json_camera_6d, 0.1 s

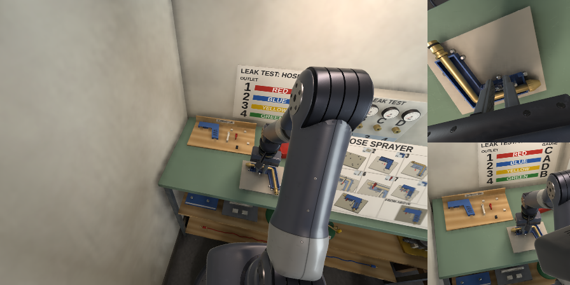R 206 120 795, 0 67 74, -96 -20 18, 17. Base. Camera 1527, 0 -67 -74
{"arm": {"position": [0.206, 0.120, 0.795], "rotation": [-0.267, 0.715, -0.646, -0.964, -0.200, 0.177], "gripper": 0.017}, "base": [0.000, 0.000, 0.000]}

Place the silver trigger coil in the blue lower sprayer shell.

{"arm": {"position": [0.205, 0.120, 0.795], "rotation": [-0.267, 0.715, -0.646, -0.964, -0.199, 0.177], "gripper": 0.000}, "base": [0.000, 0.000, 0.000]}
